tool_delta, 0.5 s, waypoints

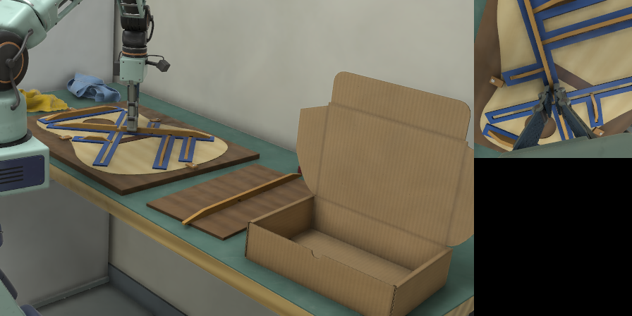R -229 586 1809, 1 100 -1, -1 -1 -100, 7. Base. Camera 633, 3 34 94, 100 -8 0

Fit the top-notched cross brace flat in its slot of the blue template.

R495499501500499500493 B500500500
